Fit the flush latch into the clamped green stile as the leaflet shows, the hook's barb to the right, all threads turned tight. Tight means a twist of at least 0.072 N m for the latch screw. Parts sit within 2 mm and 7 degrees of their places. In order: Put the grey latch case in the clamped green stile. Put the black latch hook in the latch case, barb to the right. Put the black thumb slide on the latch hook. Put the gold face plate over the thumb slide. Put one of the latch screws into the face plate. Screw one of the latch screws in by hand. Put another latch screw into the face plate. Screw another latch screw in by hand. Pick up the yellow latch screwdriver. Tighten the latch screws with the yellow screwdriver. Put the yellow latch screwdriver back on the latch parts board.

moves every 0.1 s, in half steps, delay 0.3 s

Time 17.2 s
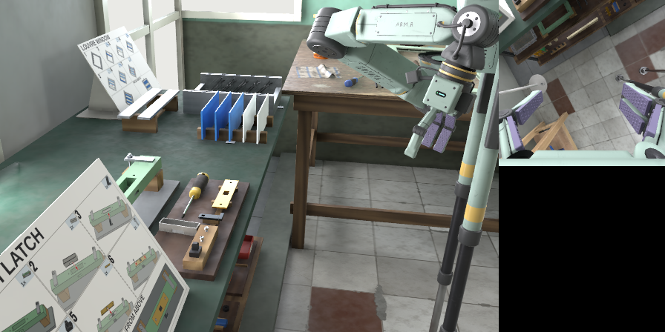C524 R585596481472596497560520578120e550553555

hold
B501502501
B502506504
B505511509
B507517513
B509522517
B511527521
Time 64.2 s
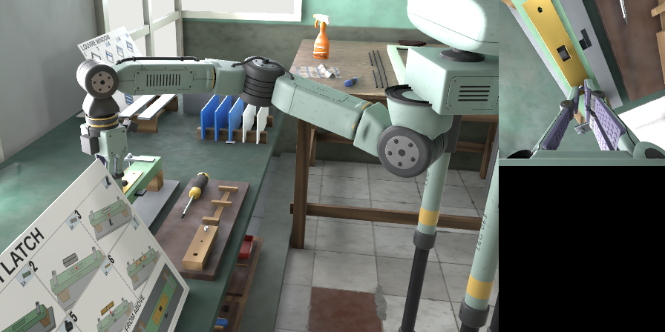C524 R428628502500600500573500432008e510577539

R502502508500614500500e506484502
R504502506500614500500e504486502
R504502506500614500500
R506502504500614500500e506490504
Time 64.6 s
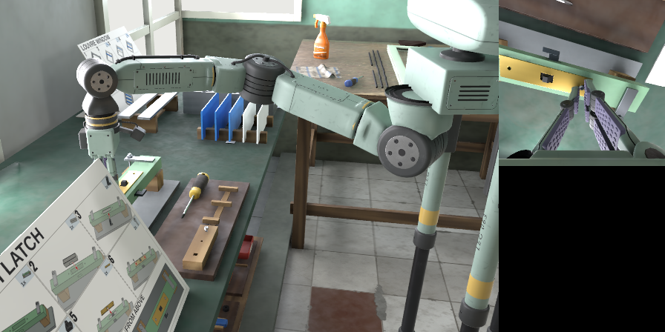C524 R427628504500600500499500400008e510575539

R506502504500612500500
R506502502500614498500e508484500
R508502502500616498500
R508502500500614500500e508482502
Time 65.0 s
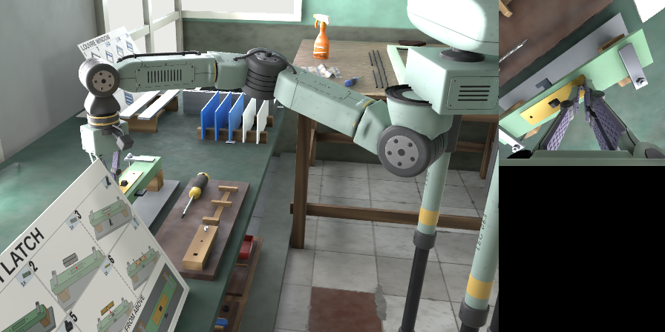C524 R428628505499600500424500435008e511573540

R506502498500614500500e508482500
R506502496500612500500
R504502496500606500500e504482496
R502502498500564500500
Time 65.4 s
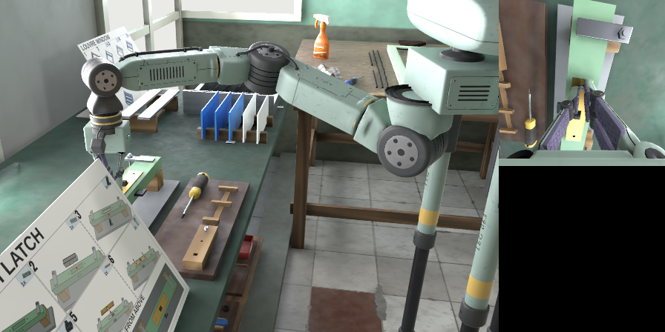C524 R429628506500600500400500503008e513569540

R500502498500526500500
R500502500
hold
R500502500500498500510
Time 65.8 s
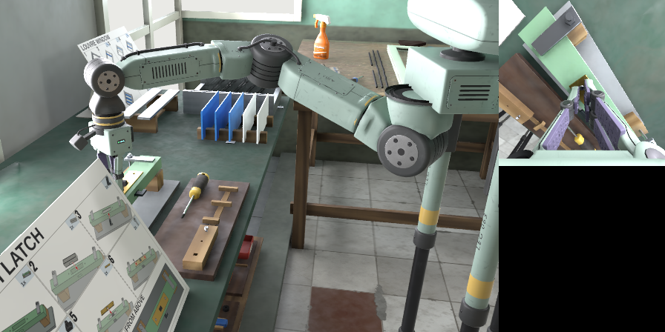C524 R430628505500600500433500574008e514566540

R500502500500498500508
hold
hold
hold
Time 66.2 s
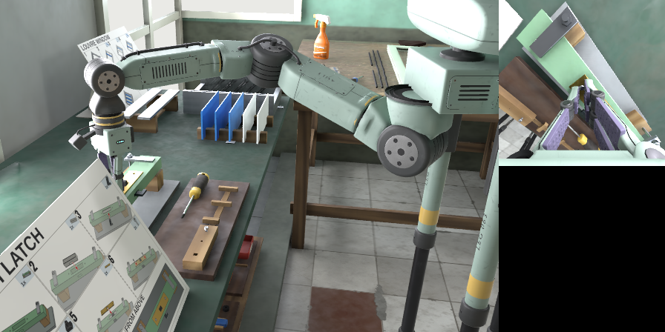C524 R430628505500600500434500575008e514566540

hold
R504486498500492500500
R512474497500476500500
R533478490500440500503
R551494484500406498500
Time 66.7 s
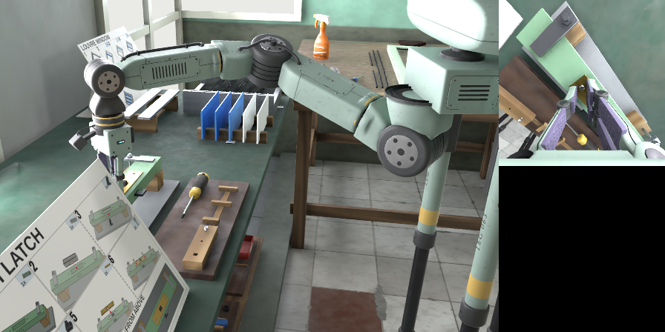C524 R430628505500600500434500575016e514566540

R559504483500390498500e524524543
R561506483500386500500e524524543
R561504481500384500500e526520539
R561502481500386498500e523514531
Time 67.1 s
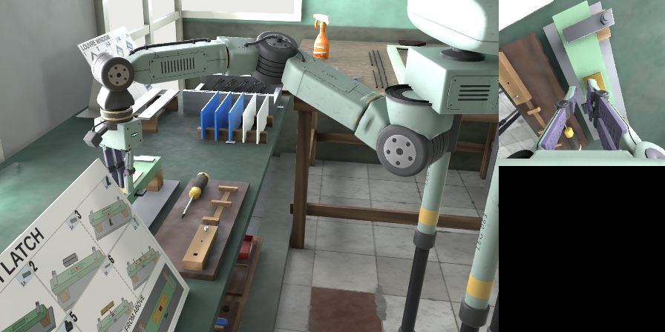C524 R437625503500600500409500542019e517565544

R561506481500386498500e521518529
R559508483500384498500e521522529
R559510483500384498500e519520525
R559510481500384498500e519512521
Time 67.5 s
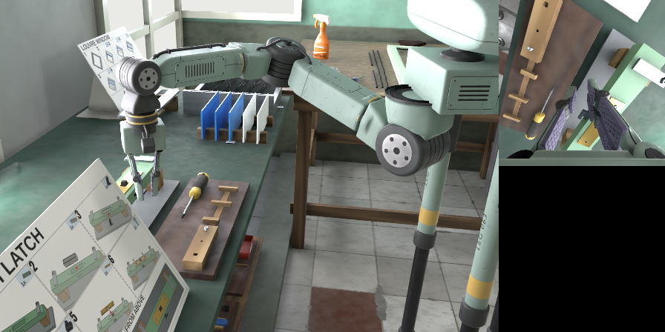C524 R450625499499600500409499459019e523569553

R557514483500384498500e517512519
R555520483500386498500e513522519
R553528484500384498500e509534518
R547534486500386498500e507538516
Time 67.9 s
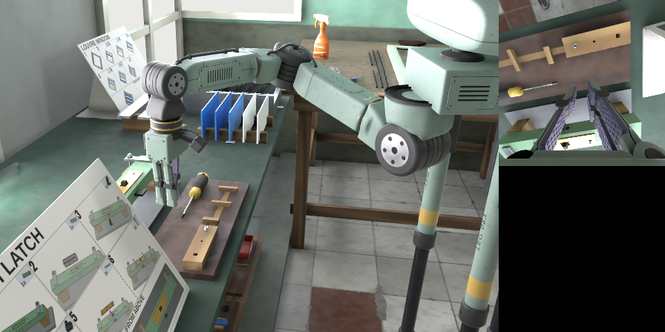C524 R463627495499600500472500404019e527573558

R543538488500390498500e505540514
R539538488500398498500e503542512
R522524491500438500500e502524506
R508510496500478500500
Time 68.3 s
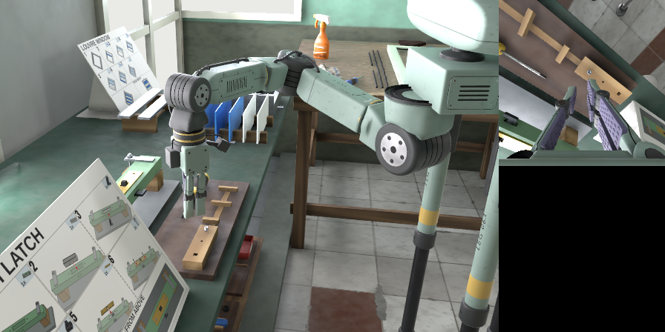C524 R474633492500600500553500415019e530579563

hold
hold
R500512500
R500524500500500500481
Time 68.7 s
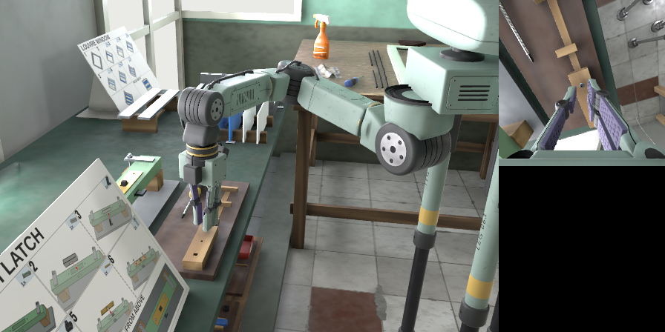C524 R479638490500600500587500450019e530585564

R500518500
hold
hold
hold
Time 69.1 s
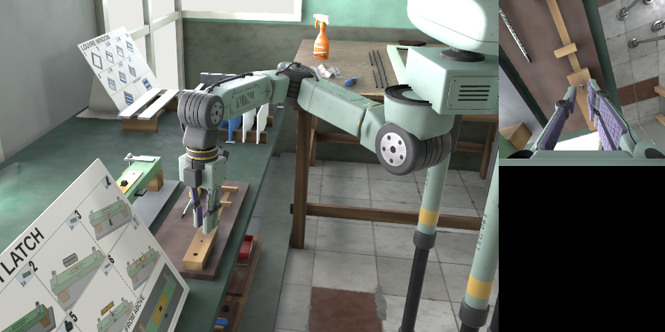C524 R479641490500600500587500450019e530586564

hold
hold
hold
hold
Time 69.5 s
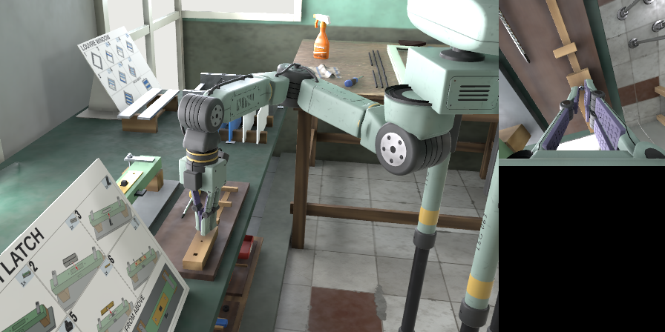C524 R479641490500600500587500450008e530586564

hold
R500480502500498500500
R496456504500490500500
R487436513500466500500
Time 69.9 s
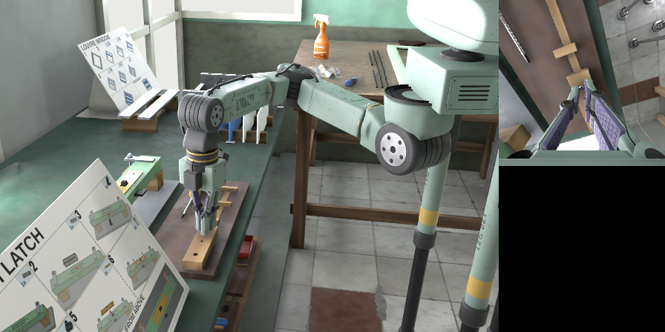C524 R479641490500600500587500450008e530586564

R475428525500440500500e500474494
R460428538500418498500e504460494
R447438552500404498500e504460494
R437460563500402500500e504472496
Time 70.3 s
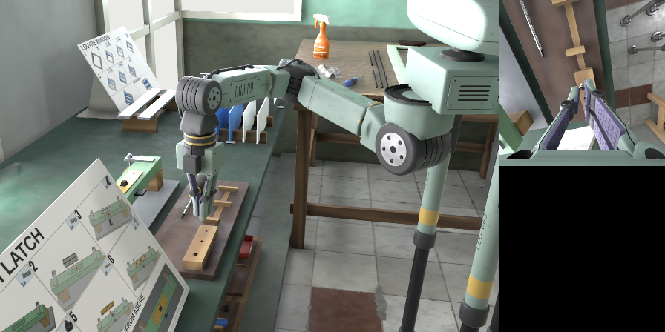C524 R477631492500600500594500466008e531584564

R429484571500404502500e498484494
R424498575502408502500e492500494
R424502577502410502500e484514491
R422504578502410502500e479516487
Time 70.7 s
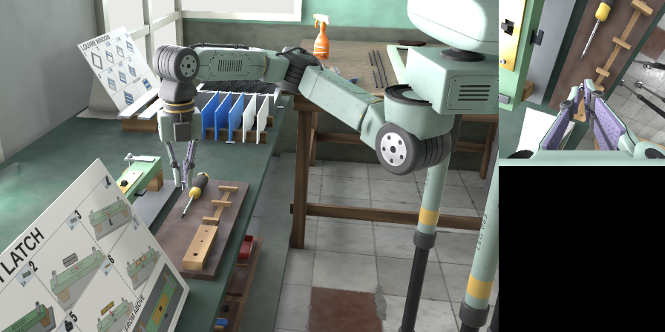C524 R465620504501600499594499533008e531577563

R422506576500412502500e475516483
R424506575502412502500e469514477
R431510569502420502500e471510475
R450516548502444504500
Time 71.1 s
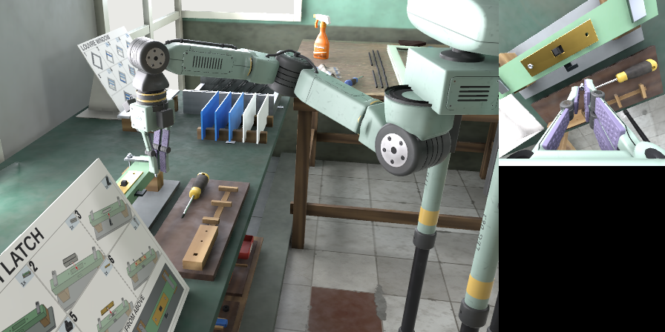C524 R449620520501600500554500584008e528578561

R471522529502466504500
R485518513502484502500
hold
hold
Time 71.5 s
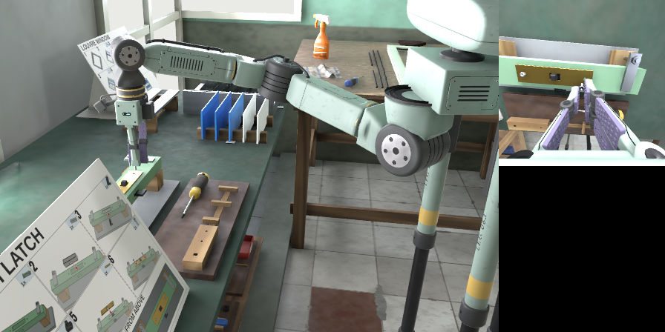C524 R436622532500600499507501600008e522580556

hold
hold
R502502500500482500500
R502504500500466500500
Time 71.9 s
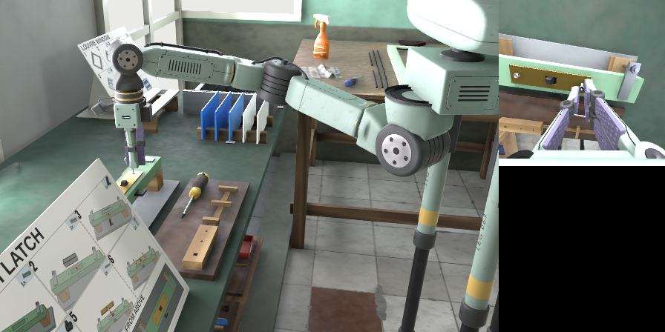C524 R435624533500600500503500600008e521582555

R502506500500474500500
R500508500
R500510500
R500510500
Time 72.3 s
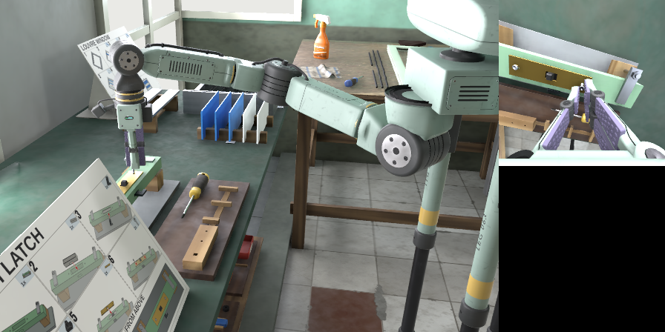C524 R436624533500600500490500600008e521582556

R500506500
hold
hold
R500506500
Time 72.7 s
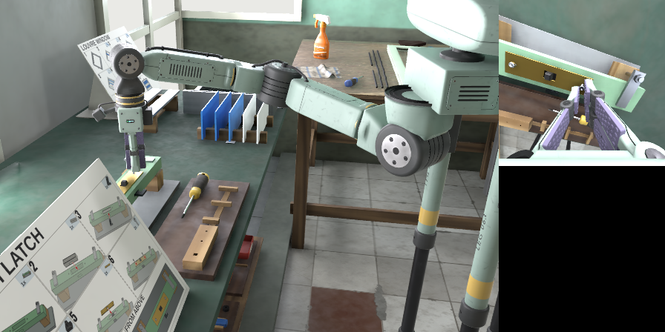C524 R436626533500600500486500599008e521584556

R500510500
R500508500
R500504498500508500500
R500502496500546500500e502492500
R498502494500588500500
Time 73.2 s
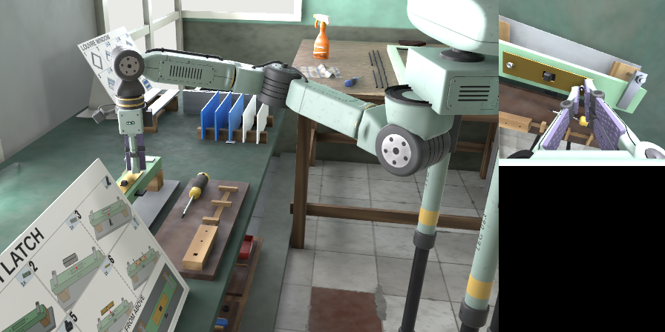C524 R436627533500600500486500599008e521584556

R498502494500608500500e500492498
R496502494500610500500
R496502494500614500500
R494502496500614500500e498496496
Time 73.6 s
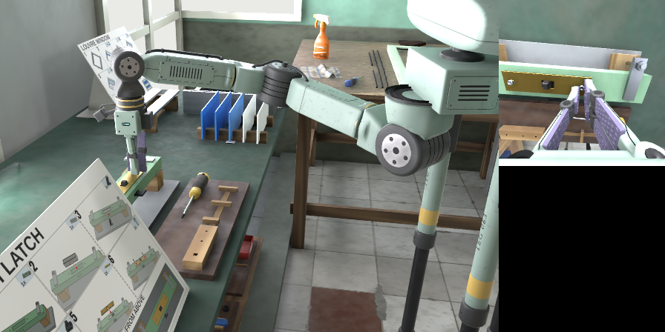C524 R436628533500600500510500599008e521584556

R494502496500614500500
R494502498500612500500e494492494
R492502500500614500500
R494502500500614500500
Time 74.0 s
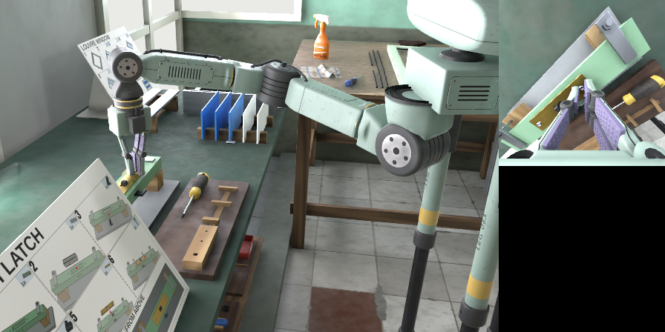C524 R435628532500600500586500551008e521583555

R494502502500612500500e498494496
R494502502500612500500
R496502504500612500500e500494498
R496502504500612500500
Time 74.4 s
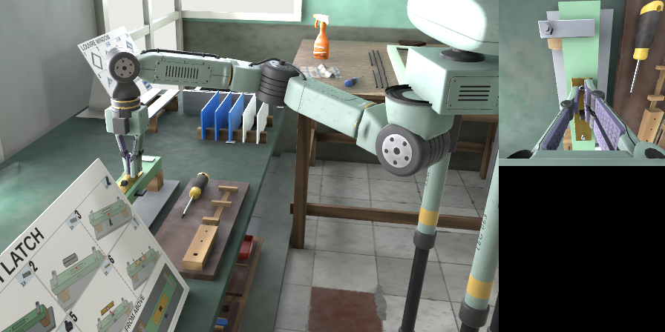C524 R433628532500600500595500469008e520582554

R498502506500612500500e504494500
R500502506500614502500
R500502506500612500500e506494502
R502502504500612500500
